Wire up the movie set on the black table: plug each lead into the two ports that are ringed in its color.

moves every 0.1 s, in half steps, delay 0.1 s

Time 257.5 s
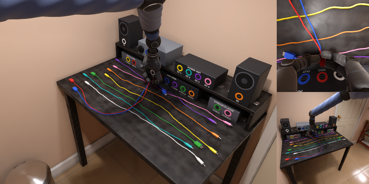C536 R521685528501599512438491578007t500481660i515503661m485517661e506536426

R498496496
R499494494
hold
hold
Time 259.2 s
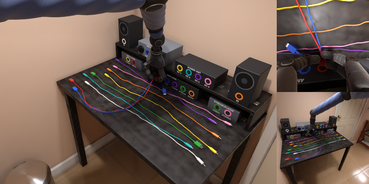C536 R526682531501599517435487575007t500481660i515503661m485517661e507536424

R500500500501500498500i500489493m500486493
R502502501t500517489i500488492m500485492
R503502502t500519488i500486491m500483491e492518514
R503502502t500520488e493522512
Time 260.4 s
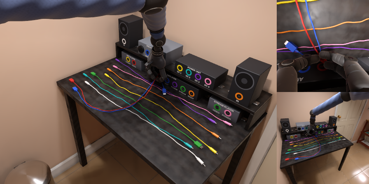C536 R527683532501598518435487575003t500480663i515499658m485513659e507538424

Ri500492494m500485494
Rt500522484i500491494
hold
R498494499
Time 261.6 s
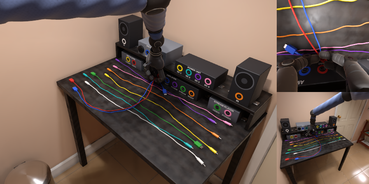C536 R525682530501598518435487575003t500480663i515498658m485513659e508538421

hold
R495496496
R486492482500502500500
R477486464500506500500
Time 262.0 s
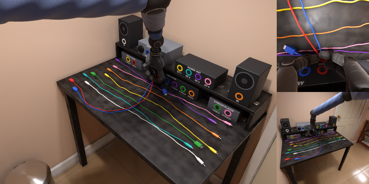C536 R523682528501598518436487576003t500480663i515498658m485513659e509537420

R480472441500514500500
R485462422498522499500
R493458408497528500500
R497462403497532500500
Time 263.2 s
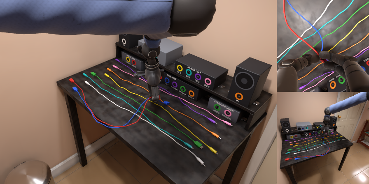C536 R522671470511599509500491600003t500480663i515498658m485513659e523533367

R501498399496534502500
R501498399496536502500
R501496402497536500500
R501496402497536500500e496500431
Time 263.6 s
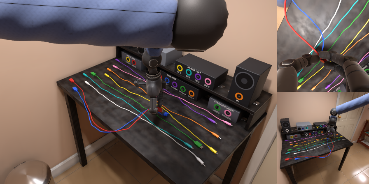C536 R523672450512599504524493597003t500480663i515498658m485513659e524533354

R501500402496536502500e495504429
R501506402498536503500e492500433
R501514402498534503500e491498434
R503524400496534502500e490504439
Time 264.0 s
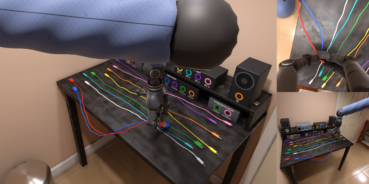C536 R523673429511599499549495587003t500480663i515498658m485513659e522533337

R506536405497532500500
R509548411499530502500
R518550422499522502500e493502467
R525544436499514502500e494508472
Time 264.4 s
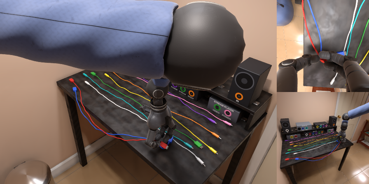C536 R525682408509599495568497573003t500480663i515498658m485513659e520533325

R524532453
R522522469
R516518480
R511512489m500494504
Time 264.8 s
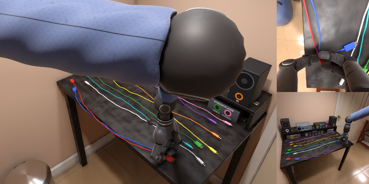C536 R531689399509599494571498570000t500482663i515498658m485500648e518534320

hold
Rt500522484m500501508
R497500500
Rm500502507
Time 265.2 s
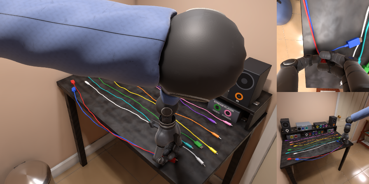C536 R532690398509599494571498570000t500484662i515500658m485496648e518533319

hold
Rt500520485m500502506
hold
R498498499500500500500
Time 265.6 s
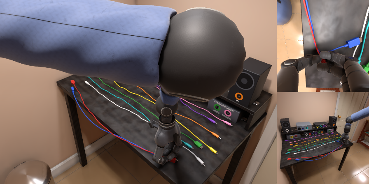C536 R532690398509599494571497570000t500485662i515501658m485494648e518533319

Rt500520485
hold
hold
hold
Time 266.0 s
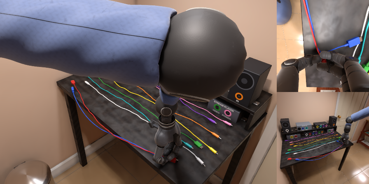C536 R532690397510599494572497570000t500486662i515501658m485494649e518533319

R497496500500500500500
hold
R499498502m500502505
hold
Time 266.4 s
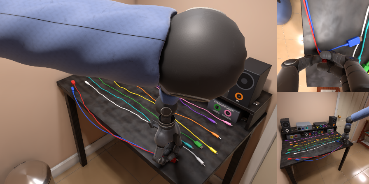C536 R532689397510599494572497569000t500486662i515501658m485495649e518533319

R497496500500500500500
hold
hold
hold
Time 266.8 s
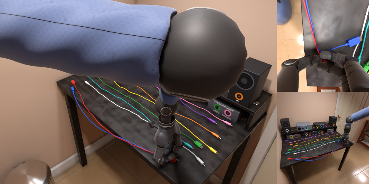C536 R532689397510599493572497569000t500486662i515501658m485495650e518533319

Ri500489494
Rt500513489i500497497m500509506
Rt500500494i500511501m500519509
Rt500489498i500518502m500522509
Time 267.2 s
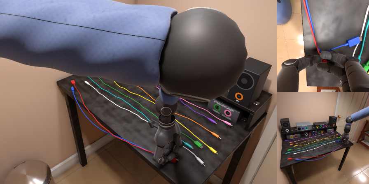C536 R532689397510599494572497569000t500487661i515503656m485497649e518533319

Rt500486499i500520503m500522510
Rt500489500i500517501m500523508
R500502500t500496499i500509501m500522507
Ri500502500m500521507
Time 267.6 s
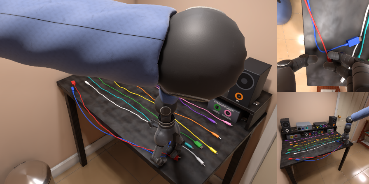C536 R532689397510599494572497569025t500474659i515525660m485517656e518533318

Ri500499500m500519507
Ri500498500m500517507
Ri500498500
Rm500509505
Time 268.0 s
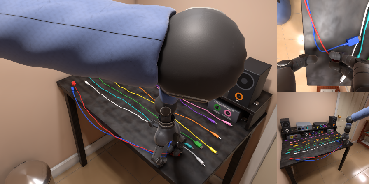C536 R532688397511599494572496569031t500474658i515526660m485529659e518533318

Ri500497500m500507505
Rm500506505
Rm500505505
Ri500497500m500504505
Rm500502504
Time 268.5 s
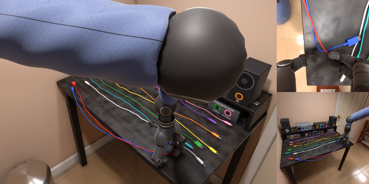C536 R532688397511599494572496569030t500474658i515524660m485530661e518533318

R498498503499498504500m500501503
R497486508499498507500m500501502
R498470509m500499501
R499454507498498503500i500501500m500495497
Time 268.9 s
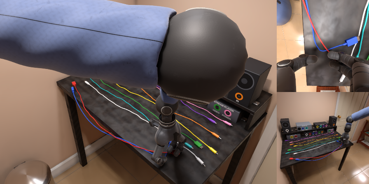C536 R532687398509599495572498570030t500474658i515522660m485530664e518532317

R498456506499498502500i500502500m500495496e498498493
R496468505e499500494
R497482500m500498498
hold
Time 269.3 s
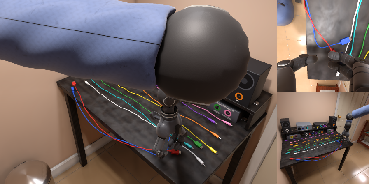C536 R532679399508600495571498570028t500474658i515524660m485525661e517531315

hold
hold
hold
hold
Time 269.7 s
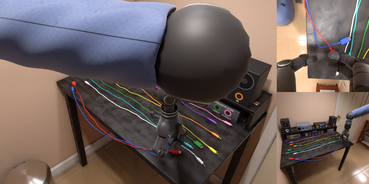C536 R532679399508600494571499570028t500474658i515524660m485525660e517531314

hold
R498498503
hold
hold
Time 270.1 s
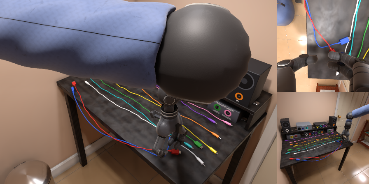C536 R532679399508600494571499570028t500474658i515524660m485525660e517531315

hold
R503498500500506500500t500501500i500499500m500499500
R507496501500514500500
R514494501499524502500
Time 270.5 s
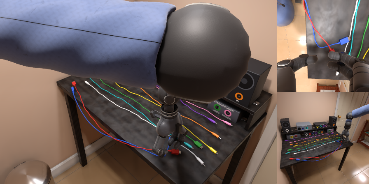C536 R533679399507600494573499568027t500475658i515524660m485524660e517531315

R520492503499530502500
R523492503497530500500e504514514
R517492501497528500500
R512494501500520500500
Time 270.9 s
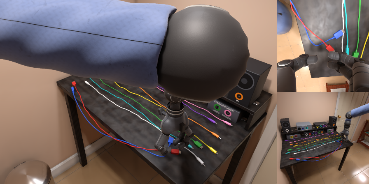C536 R537678400505600491586500551026t500475658i515523660m485524660e518533317

R507496501500512500500
hold
R499496502
hold
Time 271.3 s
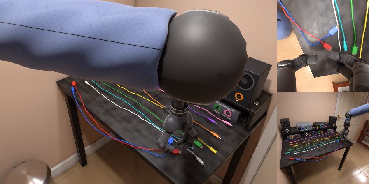C536 R539678400504600491590501543026t500475658i515523660m485524660e518533317

hold
hold
R499498502500494500500
R500498503500486500500
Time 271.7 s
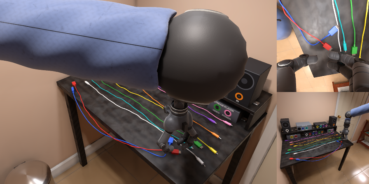C536 R539677400504600491589501545026t500475658i515523660m485524660e518533318

R499496504498478499500
R499496504498472499500
R501498506500468500500
R501498506501466498500e501500508
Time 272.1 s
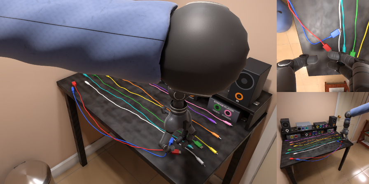C536 R540677401506599491578501562026t500475658i515523660m485524660e518531319

R501496506501464498500
R501496506500464500500
R501496506500466500500
R501496508500466500500e504498508
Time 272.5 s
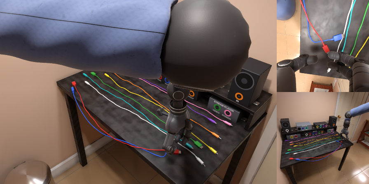C536 R540677403508599494559500581026t500475658i515523660m485524660e519529320

R501496506500464500500
R501498506501464498500
R501498506501464498500
R502496507500466500500
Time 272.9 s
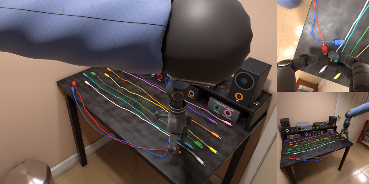C536 R541677404510599496534500594026t500475658i515523660m485524660e519527320

R501496506500470500500e502500507
R499498504500474500500
R500498503500482500500
R500496503500488500500
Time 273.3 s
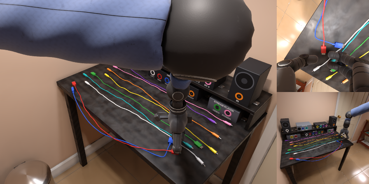C536 R541677405510599498516500599026t500475658i515523660m485524660e519526320

R499496502
hold
hold
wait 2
R492512501502500504500
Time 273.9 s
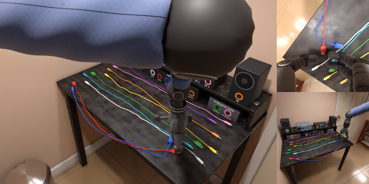C536 R542677406510599499513500599026t500475658i515523660m485524660e519526320

R483526502504500508500
R479538504505500509500e504520514
R478544505506498512500e506522518
R486536504e507516523
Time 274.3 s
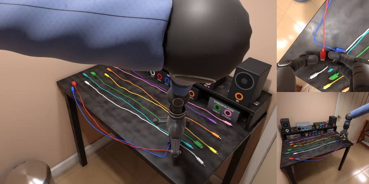C536 R538684406504600501513498599026t500475658i515523660m485524660e519528321

R494524501
R496510499502500501500
hold
hold
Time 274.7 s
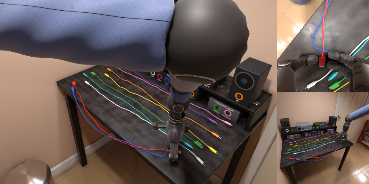C536 R537689407502600503512497599026t500475658i515523660m485524660e520529324

hold
R498498499
R498502499
R498504499
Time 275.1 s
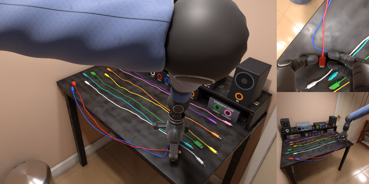C536 R537690407502600503512497599026t500475658i515523660m485524660e520529324

R499506502
R499506502500502500500
R498496499500500500500
Ri500502501
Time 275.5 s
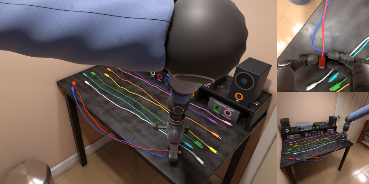C536 R537690407501600503512497599026t500475658i515523660m485524660e520530324

hold
hold
hold
hold
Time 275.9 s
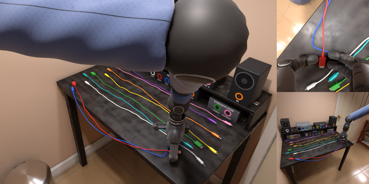C536 R537690407501600503512497599026t500475658i515523660m485524660e520530325

R498498509498502499500
R500500516
R501504518499502502500
R499506517500502500500
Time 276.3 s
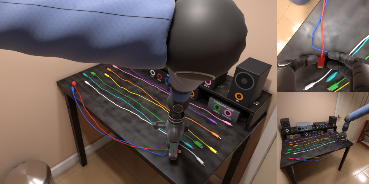C536 R537691409502600502513497599025t500475658i515522659m485524660e520530327

R499506514499500494500
R499504512496500489500i500505503
R497504508496500486500i500506504
R495504506497500488500i500508505
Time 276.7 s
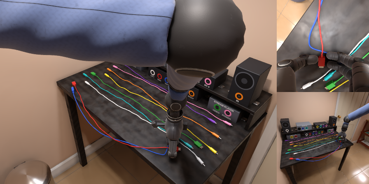C536 R538691411507600502513497599023t500475658i515518657m485524660e521530329

R495506503496500492500i500509506
Ri500510506
R498506503i500511507
Ri500512507
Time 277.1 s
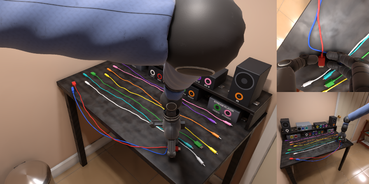C536 R538691411511599502513496599023t500475658i515519657m485524660e521530330

Ri500513507
Ri500514507
Ri500514507
Ri500515507
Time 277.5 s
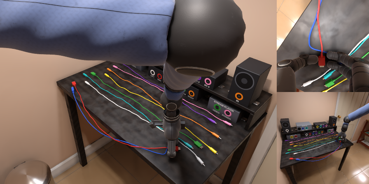C536 R538690411510599503513496599024t500475658i515520658m485524660e521530329

Ri500516507
Ri500516507
Ri500516507
Ri500515507
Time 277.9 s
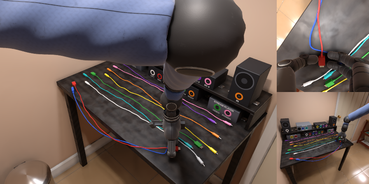C536 R538690411510599503512496599025t500475658i515522659m485524660e521530329

Ri500515507
R496506505496502499500i500515507
R493504505
R493504505
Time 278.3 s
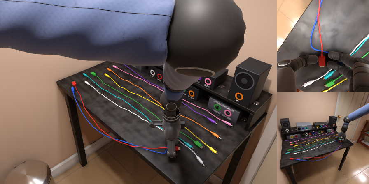C536 R537690411510599503513496599027t500475658i515526661m485524660e521530329

R493502505i500511505
R492502504i500510505
Ri500508504
hold
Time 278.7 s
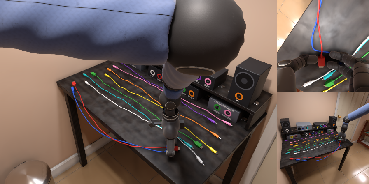C536 R537690412511599502513497599028t500475658i515528662m485524660e521530330

Ri500506503
Ri500505503
Ri500504502
Ri500503502
Ri500502502
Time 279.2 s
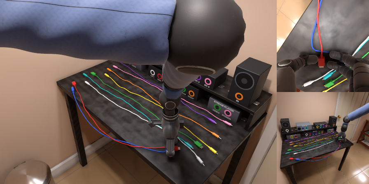C536 R537690412511599502513497599028t500475658i515528662m485524660e521530330

R496500499
Ri500501501
Ri500500501
hold
